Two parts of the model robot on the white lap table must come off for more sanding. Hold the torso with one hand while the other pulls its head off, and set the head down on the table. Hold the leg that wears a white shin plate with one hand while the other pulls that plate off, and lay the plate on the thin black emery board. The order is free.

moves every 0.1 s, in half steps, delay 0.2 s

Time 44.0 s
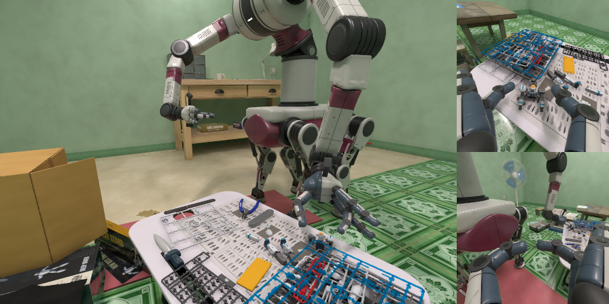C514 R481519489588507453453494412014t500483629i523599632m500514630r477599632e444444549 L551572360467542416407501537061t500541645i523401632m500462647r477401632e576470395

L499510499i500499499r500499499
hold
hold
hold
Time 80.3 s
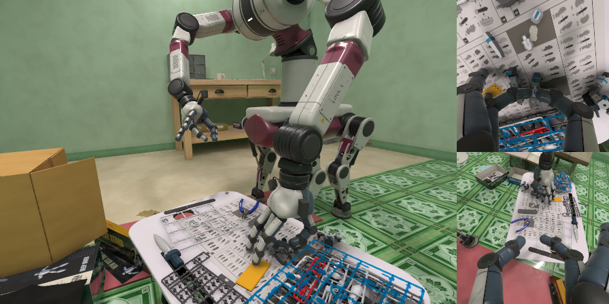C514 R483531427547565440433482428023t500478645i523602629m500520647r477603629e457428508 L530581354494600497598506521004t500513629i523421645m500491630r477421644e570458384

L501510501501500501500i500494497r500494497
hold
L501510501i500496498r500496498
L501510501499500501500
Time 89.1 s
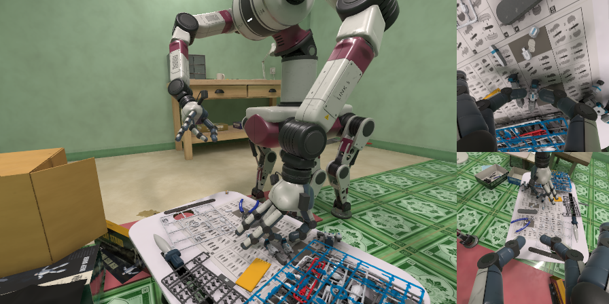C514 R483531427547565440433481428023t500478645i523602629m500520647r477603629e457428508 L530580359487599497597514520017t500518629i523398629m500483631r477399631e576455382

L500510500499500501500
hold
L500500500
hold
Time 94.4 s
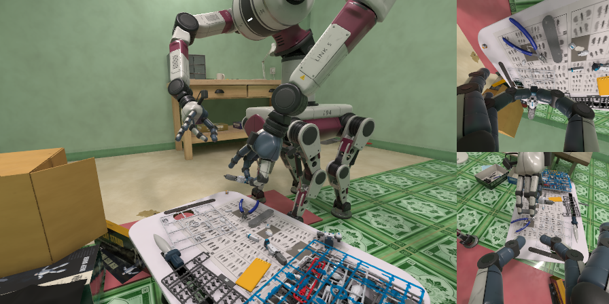C514 R483531427547565440433482428023t500478645i523602629m500520647r477603629e457428508 L511555390457589511523523406007t500514629i523423645m500490630r477422645e581438373

L485490521492536506500
L485490521493536507500
L483490523493536507500
L485492524493536507500
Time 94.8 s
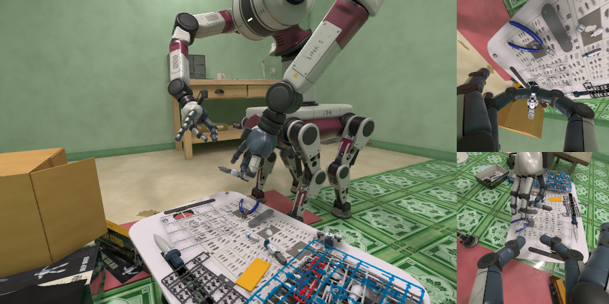C514 R483531427547565440433481428023t500478645i523602629m500520647r477603629e457428508 L508553395456588518496518402007t500514629i523423645m500490630r477422645e576435371

L485492524492536509500
L483490523492536509500
L482490524493536507500
L483490523492534506500
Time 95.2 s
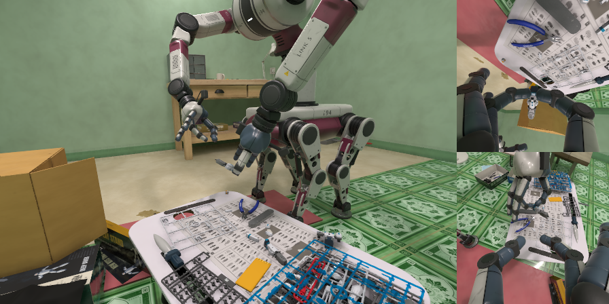C514 R483531427547565440433482428023t500478645i523602629m500520647r477603629e457428508 L505551401457587524469511406007t500514629i523423645m500490630r477422645e570433370

L483492523492536506500
L485492524492536506500
L485492521493534507500
L486492520494530506500
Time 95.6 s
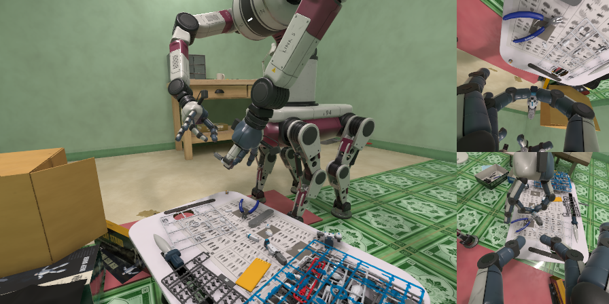C514 R483531427547565440433481428023t500478645i523602629m500520647r477603629e457429508 L501549406460586530445503417007t500514629i523423645m500490630r477422645e560429370

L489494514494524503500
L493496510496516501500
hold
hold
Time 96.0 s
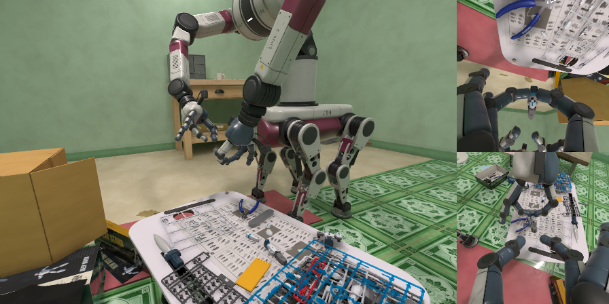C514 R483531427547565440433482428023t500478645i523602629m500520647r477603629e457428508 L499547409463586534429497429007t500514629i523423645m500490630r477422645e552426370

hold
hold
Re490512516
Re486522528
Re488524530
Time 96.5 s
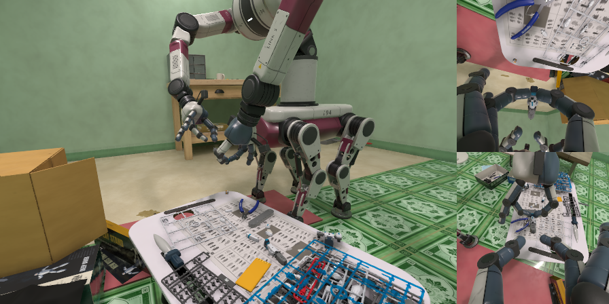C514 R483531427547565440433482428023t500478645i523602629m500520647r477603629e457428508 L499547410463586534428497431007t500514629i523423645m500490630r477422645e550426370

Re489522526
R500500500e490522524
Re492522526
Re495524523
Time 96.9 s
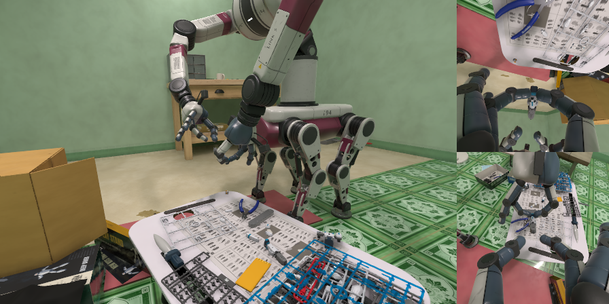C514 R483531427547565440433482428023t500478645i523602629m500520647r477603629e454433514 L499547410463586534428497431007t500514629i523423645m500490630r477422645e550426370

Re496524524
Re497524523
Re499524521
R504506493501500499500
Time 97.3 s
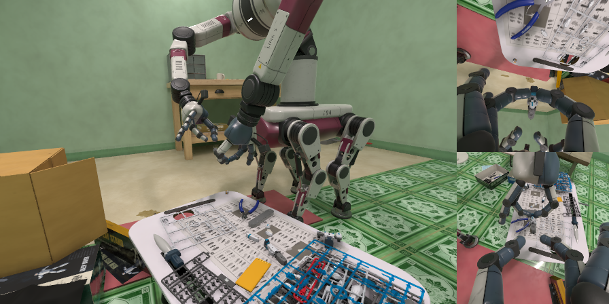C514 R483531427547565440433482428023t500478645i523602629m500520647r477603629e453438519 L499547410463586534428497431007t500514629i523423645m500490630r477422645e550426370

R510514484503500497500
R518524476506502494500
R522530471507502493500e543536470
R521528473506502494500e542536474
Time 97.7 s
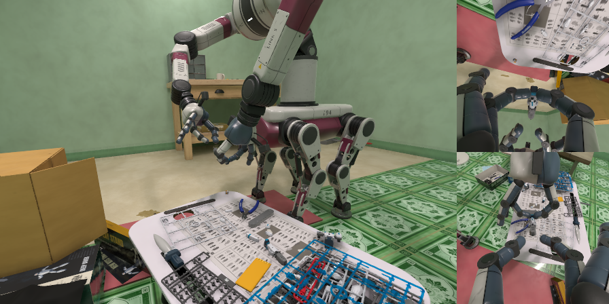C514 R484533425548566441433484428023t500478645i523602629m500520647r477603629e455442520 L499547410463586534428497431007t500514629i523423645m500490630r477422645e550426370

R517522480
R513516484
R513514487
R507510493
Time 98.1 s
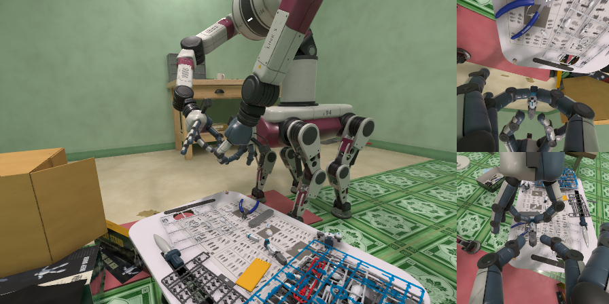C514 R489538420549566443432489428023t500478645i523602629m500520647r477603629e463449514 L499547410463586534428497431007t500514629i523423645m500490630r477422645e550426370

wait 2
R500500500
Rt500502500m500497500
Rt500505500m500495500
Rm500495500
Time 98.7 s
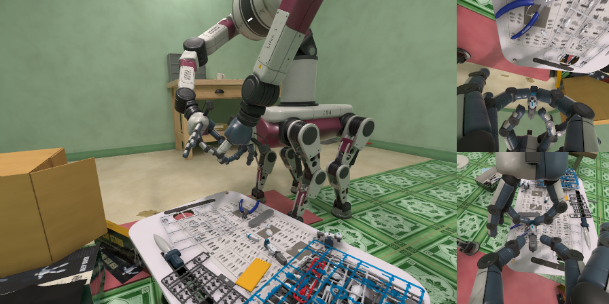C514 R490540418549566443432488428023t500478645i523602629m500520647r477603629e466450512 L499547410463586534428497431007t500514629i523423645m500490630r477422645e550426370

Rt500505500m500495500
Rt500505500m500495500
Rt500505500m500495500
Rt500501500m500497499
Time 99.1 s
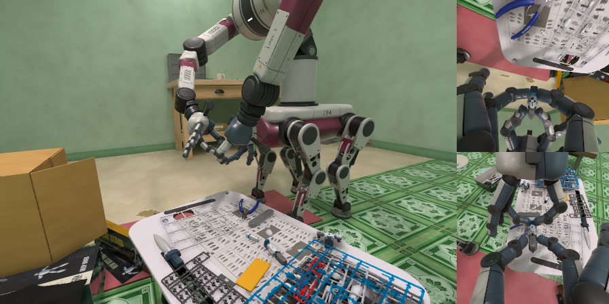C514 R490540418549566443432488428013t500484645i523602629m500514647r477603629e466450512 L499547410463586534428497431007t500514629i523423645m500490630r477422645e550426370

Rt500506497i500498502m500489495r500496503 Lt500492495m500510495
Rt500510495i500495504m500482491r500494505
Rt500512494i500494505m500481491r500494505
Rt500512495i500494505m500481491r500494505 L500500500
Rt500512495i500494505r500494505
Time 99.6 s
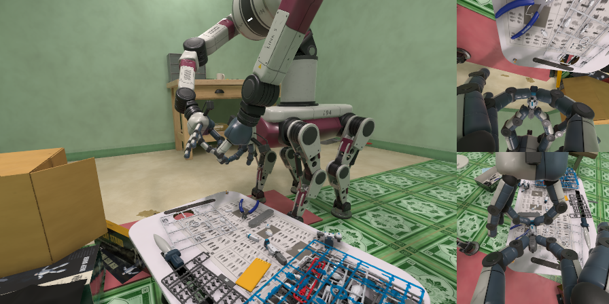C514 R490540418549566443432488428008t500486644i523599632m500511646r477599632e466450512 L498547410463586534428497431007t500514629i523423645m500490631r477422645e550426370

Ri500493505m500480491r500493505
Rt500513494i500493504m500480490r500493504
Ri500493504m500479490r500493504
Rt500514494i500493504m500478489r500493504 Lt500493496m500509496
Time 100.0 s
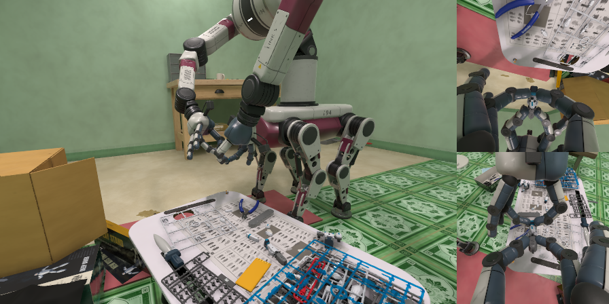C514 R490540418549566443432488428007t500486644i523592638m500511646r477591638e466450512 L498547410463586534428497431007t500514629i523423645m500490631r477422645e550426370

Ri500493504r500493504 Lt500497498m500504498
Rt500515494i500494503m500477489r500494503 Lt500501500m500499500
Rt500515493i500494503m500477488r500496502 Lt500502500m500498500
Ri500495502m500476488r500497501 Lt500504500m500497500
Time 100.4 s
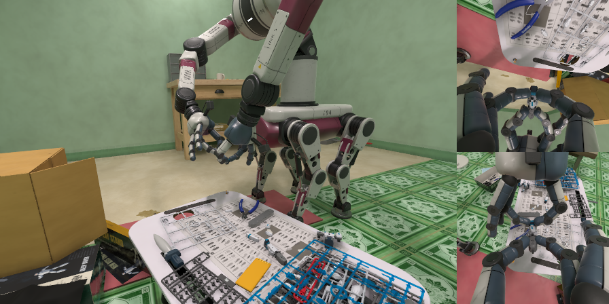C514 R490540418549566443432488428007t500486644i523583642m500511646r477582643e466450512 L498547410463586534428497431007t500514629i523423645m500490631r477422645e550426370

Rt500516493r500497501 Lt500505500m500496500
Rm500475487 Lt500503500i500490495m500495500r500490495
Lt500502500i500486493r500485491
Rt500517492m500474486 Li500483490r500482488
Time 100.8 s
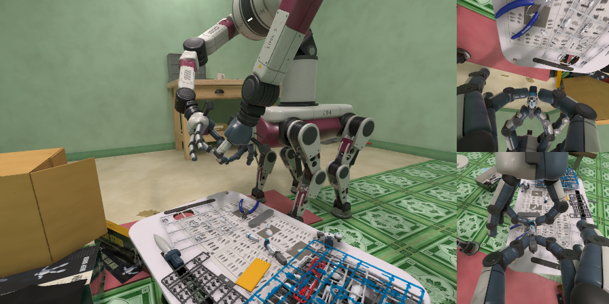C514 R490540418549566443432488428006t500487644i523578645m500511646r477578645e466450512 L499547410463586534428497431014t500518629i523422645m500486631r477421645e550426370

Rm500473486 Li500487492r500487491
Rm500473485 Li500489492r500491493
Rt500518492m500472485 L497494503500500503500i500493494r500494495
Rt500518491m500472484 L497488506499498504500
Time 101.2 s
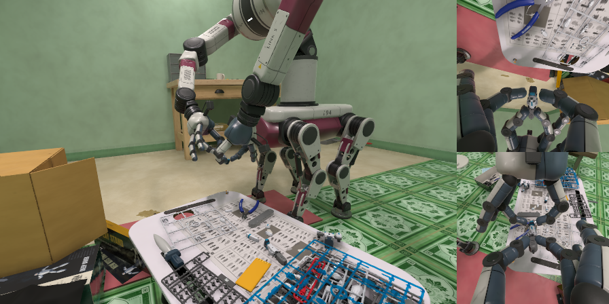C514 R490540418549566443432488428006t500487644i523578645m500511646r477578645e466450512 L499547410463586534428497431018t500519629i523403634m500483631r477402633e550426370

Rm500471484 L494486509497494503500i500498498
Rt500519491 L492486511497492503500i500496496
L489488511497494503500i500496496
L490490510497496503500
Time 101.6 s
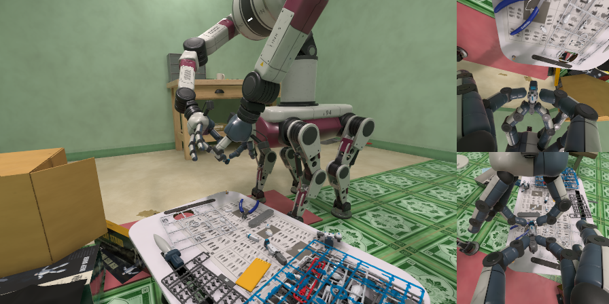C514 R490540418549566443432488428006t500487644i523578645m500511646r477578645e466450512 L497545411461586532430495429019t500519629i523401632m500483631r477398630e554426370

hold
L499498501499498501500
hold
hold
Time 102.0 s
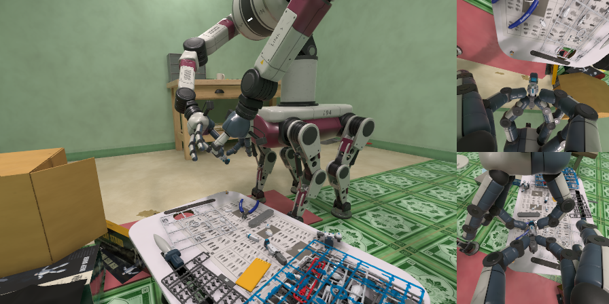C514 R490540418549566443432488428006t500487644i523578645m500511646r477578645e466450512 L496543413458586530432492427019t500519629i523401632m500483631r477398629e558428369

L499500501503498500500
L497502503503496500500
L497504503503496500500
L499504501501496499500
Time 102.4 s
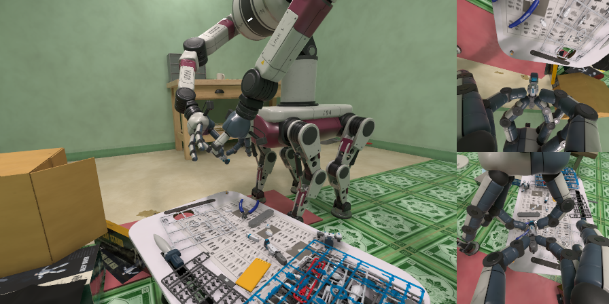C514 R490540418549566443432488428006t500487644i523578645m500511646r477578645e466450512 L496543413458586530433493426019t500519629i523401632m500483631r477398629e559429370

hold
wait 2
Lt500495500i500496497m500505499
hold
Lm500505500
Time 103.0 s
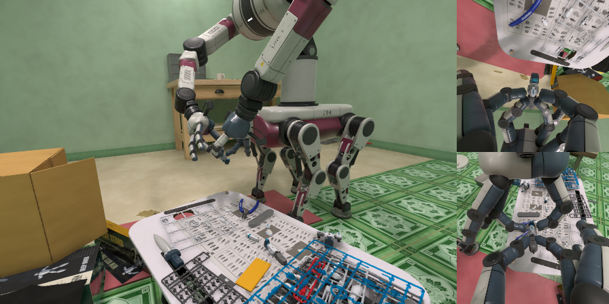C514 R490540418549566443432488428006t500487644i523578645m500511646r477578645e466450512 L495544413458586530435494425019t500519629i523401632m500483631r477398629e559430370

Lt500496500m500505500
Lm500505500
Lt500497500m500505500
Lt500501500m500501500
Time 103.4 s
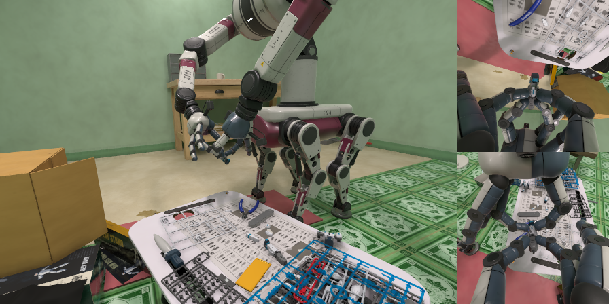C514 R490540418549566443432488428006t500487644i523578645m500511646r477578645e466450512 L495544413458586530435494425008t500514629i523398629m500488631r477398629e559430370

Lt500499498i500502501m500504497r500501501
Lt500497497i500505504m500507495r500504503
Lt500495497i500506505m500508495r500506505
Li500506505r500506505
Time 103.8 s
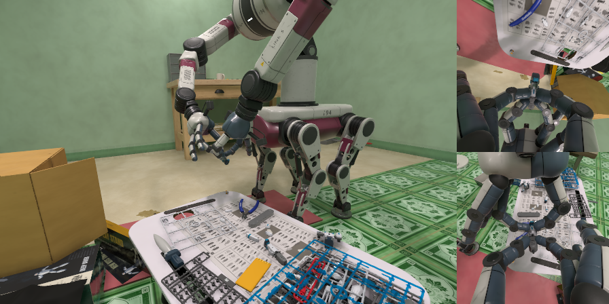C514 R490540418549566443432488428006t500487644i523578645m500511646r477578645e466450512 L495544413458586530435494425006t500514629i523398630m500490631r477398630e559430370

Li500506505r500506505
Li500507505m500509495r500507505
Li500507504r500507504
Li500507504r500507504
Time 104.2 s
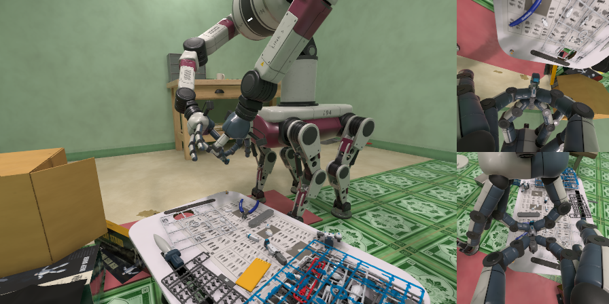C514 R490540418549566443432488428006t500487644i523578645m500511646r477578645e466450512 L495544413458586529435494425006t500514629i523405635m500490631r477405635e559430370

L500498500i500507504r500507504
L501494499i500507504r500506504
L506488497i500507504r500506503
L511480494i500506503r500507503
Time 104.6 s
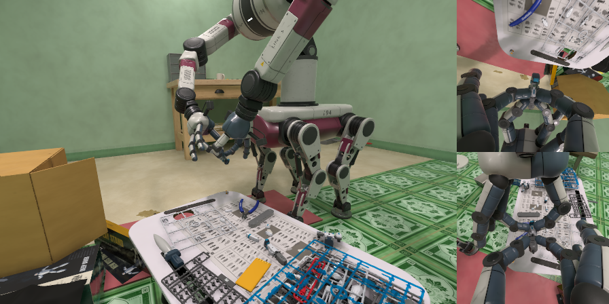C514 R490540418549566443432488428006t500487644i523578645m500511646r477578645e466450512 L495544413458586529435494425006t500514629i523414641m500490631r477413640e560430370

L513476493
L513478493
L508484494
hold
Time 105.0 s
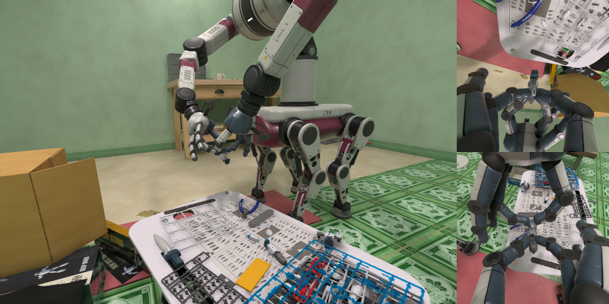C514 R490540418549566443432488428006t500487644i523578645m500511646r477578645e466450512 L497540412458586529435494425006t500514629i523421645m500491631r477421644e562426369

L500498500
hold
hold
R493492507 L500500500500496497500
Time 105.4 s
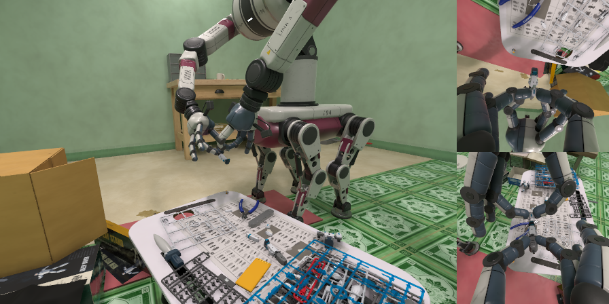C514 R490540418549566443432488428006t500487644i523578645m500511646r477578645e466450512 L498538411458586529435494424006t500514629i523421645m500491631r477422644e563424368

R483486520 L501502499500490494500
R467484540 L501502496500482489500
R453488557 L501504493498474484500
R441492569 L500504494498470482500
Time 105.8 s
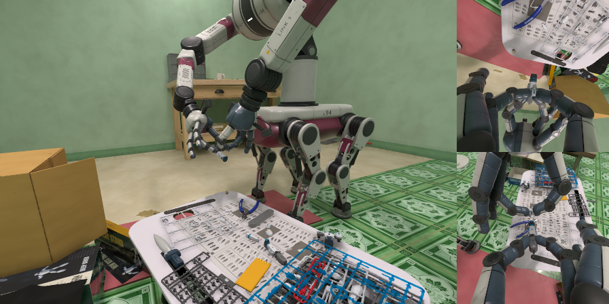C514 R487538421549566443432488428006t500487644i523578645m500511646r477578645e463449514 L499538411459587527438496421006t500514629i523421645m500491631r477422644e563424368

R439498574 L500506494497468480500
R440500573 L494514497498468479500
R446502567 L487524499498468479500e469524509
R460502550 L477538500497468480500
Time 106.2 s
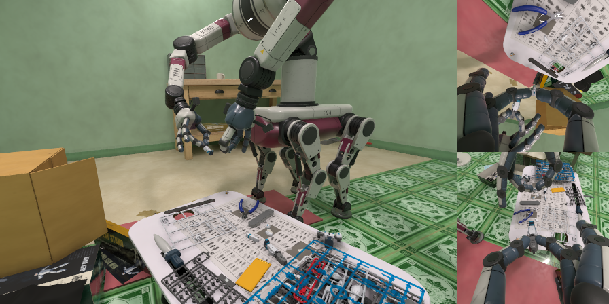C514 R475537436549566443431488428006t500487644i523578645m500511646r477578645e452445526 L499539410466592518457502410006t500514629i523421645m500491631r477422644e562426368

R472502531 L470550505497468480500
R486500514 L461564509498468479500
L453576510498468479500
L446584515497468480500e413564560
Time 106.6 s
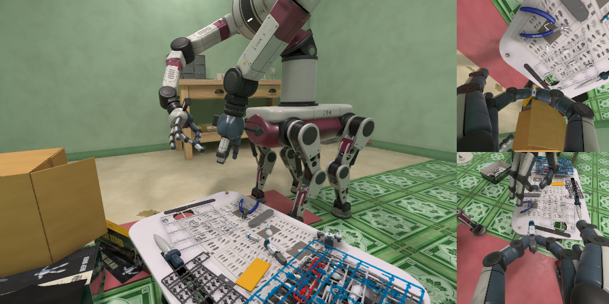C514 R467537445549566443432488428006t500487644i523578645m500511646r477578645e448444536 L494548410477597510480505402006t500514629i523421645m500491631r477422644e553433372

L442588516497468480500e416570575
L444586515497470480500e422570583
L448580513497474483500e435566587
L461560512497480489500
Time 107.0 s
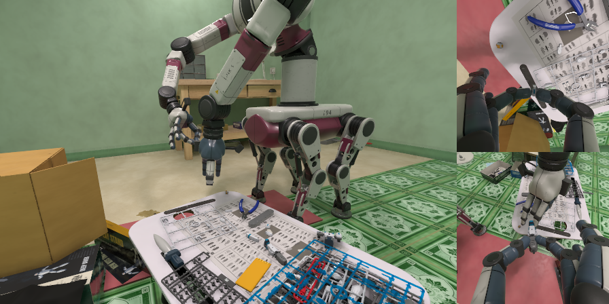C514 R467537446549566443432488428006t500487644i523578645m500511646r477578645e448444536 L483567413491599505505506400006t500514629i523421645m500491631r477422644e534446384

L473538507496486493500
L487518502497494497500
hold
L499500499
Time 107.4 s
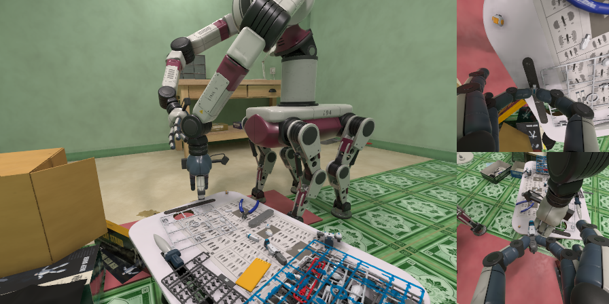C514 R467537446549566443432488428006t500487644i523578645m500511646r477578645e447444536 L475578415499600503519503402006t500514629i523421645m500491631r477422644e524457400

hold
L500502500
L500508500
L500514500
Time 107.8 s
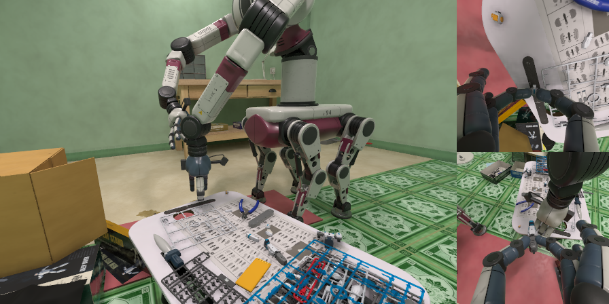C514 R467537446549566443432488428006t500487644i523578645m500511646r477578645e448444536 L475578415499600503518503402006t500514629i523421645m500491631r477422644e523458401

L500518500
L500518500500502500500
L499516501
L500510500
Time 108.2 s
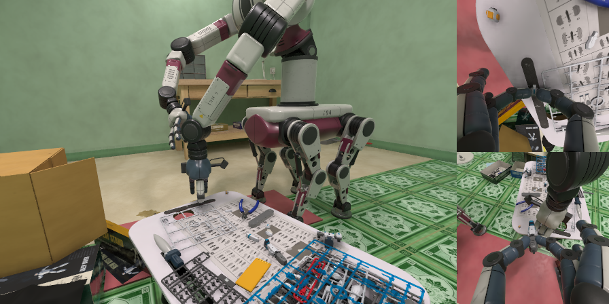C514 R467537446549566443432488428006t500487644i523578645m500511646r477578645e448444536 L475581415499600503518503402006t500514629i523421645m500491631r477422644e523460403

L500504500
L500502500
hold
hold
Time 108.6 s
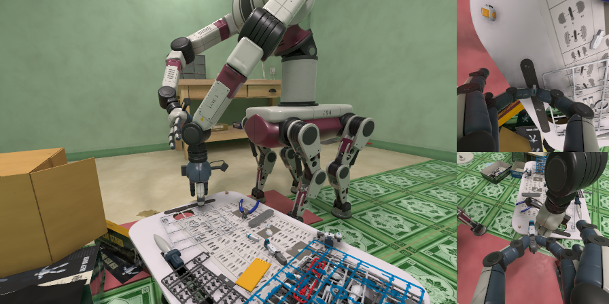C514 R467537446549566443432488428006t500487644i523578645m500511646r477578645e448444536 L475583415499600503517503402006t500514629i523421645m500491631r477422644e523461406

Lm500506497
Lt500498499m500502499
Lt500501500m500499500
Lt500503500m500498500
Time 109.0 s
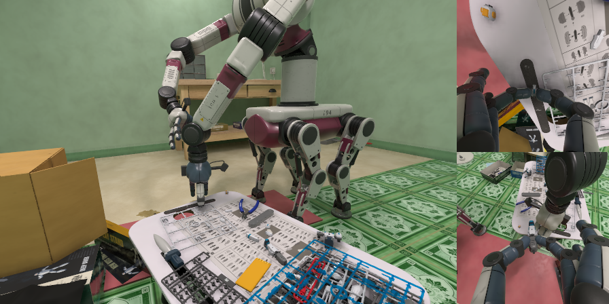C514 R467537446549566443432488428006t500487644i523578645m500511646r477578645e448444536 L475583415499600503517503402006t500514629i523421645m500490631r477422644e523462406

Lt500504500m500496500
Lt500505500i500498499m500494500r500498499
Li500497499r500497499
Li500496498r500496498
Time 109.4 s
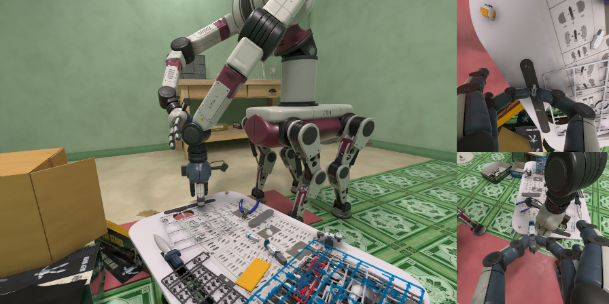C514 R467537446549566443432488428006t500487644i523578645m500511646r477578645e448444536 L475583415499600503518503402011t500516629i523421645m500488631r477422644e523462406

hold
hold
hold
R503498500500498500500 L500484500
R504496501500496500500 L501472501
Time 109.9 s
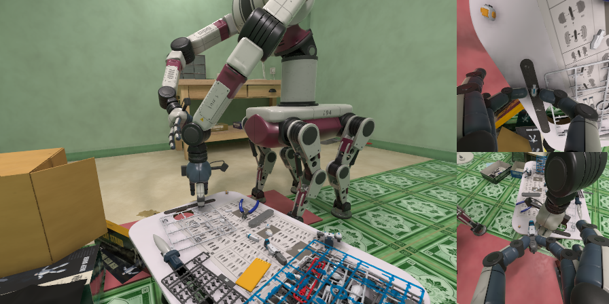C514 R467537446549566443432488428006t500487644i523578645m500511646r477578645e448444536 L475583415499600503518503402017t500519629i523418643m500484631r477418643e523462406

R503496500500496500500e501506504 L501476499t500499500i500492496r500492496
Re504516513 L501492501501500499500i500487492r500486492
Re506522517 Li500487491
Re506520517 L503498500t500501500i500490492m500499500r500490493
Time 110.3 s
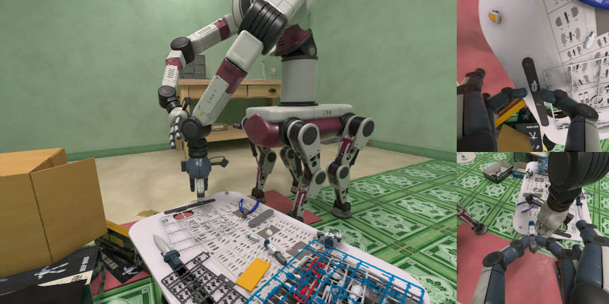C514 R468536446550566444433488427006t500487644i523578645m500511646r477578645e448444536 L475579415499600502517503402018t500519629i523415642m500484631r477416642e523458402

R506494500501494501500 L524476498501506507500t500501500i500492494r500492494e526476456
R514490500503486503500 L552452501503512517500i500494496r500494495e556454417
R520484497506480503500 L579440502505516524500e584446403
R524484495506476503500 L595444506505520527500i500499499r500498498e608456412
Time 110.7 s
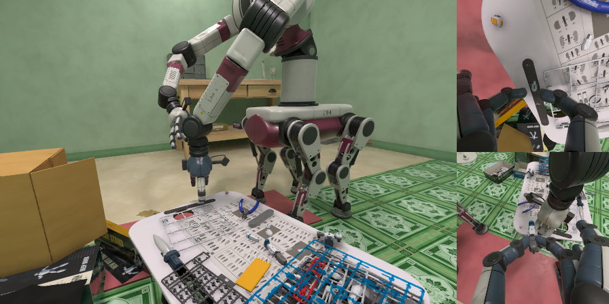C514 R468536446551566445434489425006t500487644i523578645m500511646r477578645e448448539 L477578415498600503516503401018t500519629i523401632m500483631r477401632e525456398

R531482488506474503500 L599444510507522530500e628468426
R538480484506474503500 L595442512506522531500i500498498
R542480480506474503500 L581436515506522531500
R545482474506476503500e523492450 L567432520507522530500e633476476
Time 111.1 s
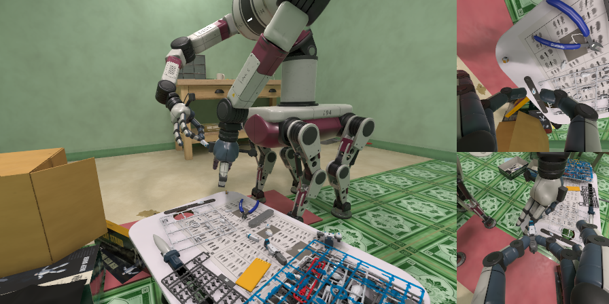C514 R474533445558569457448490415006t500487644i523577645m500511646r477578645e449444532 L495565416479598508501508400018t500519629i523399631m500483631r477398629e546447380

R546484470506478503500 L550430526506520528500e644490495
R548486468506480503500 L537428528505518527500e640496511
R546488470504480501500 L524424527505518527500e622492518
R545488468504482501500 L512420531505518527500e598486517
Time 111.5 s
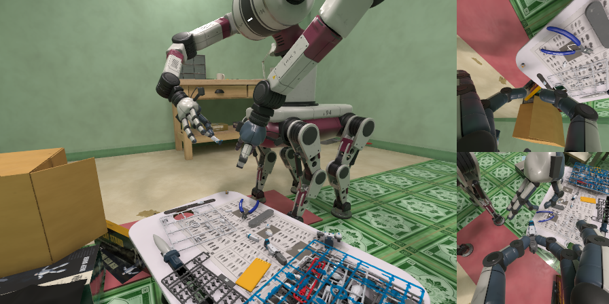C514 R483529440563572470464493407006t500487644i523577645m500511646r477578645e453441522 L509550421461591516484511402019t500519629i523399631m500483631r477398629e575442374

R541490473504486501500 L498428531503516523500e567488515
R529494478501492501500 L482456521502510516500e528502511
R517496486501494501500 L475482514e501512507
R508500494 L482496507e494512503
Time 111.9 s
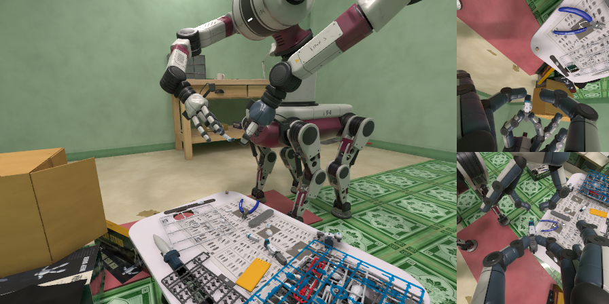C514 R493527433565573481476496403006t500487644i523577645m500511646r477578645e460440511 L511534428449582524470509405019t500519629i523399631m500483631r477398629e595440377

hold
L500500500
hold
L500502500
